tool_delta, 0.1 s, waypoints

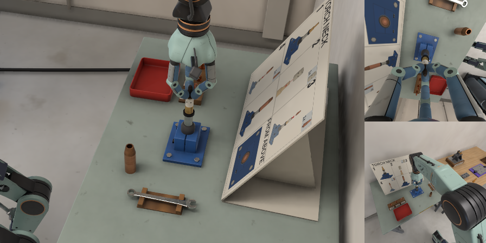R 42 752 895, 0 100 0, -89 0 46, 5, tips 0 -11 146, 8 6 146, -9 5 146. Camera 907, 2 68 73, 100 -4 0

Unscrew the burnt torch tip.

R501501500500500505505t500497500i503502500m497502500
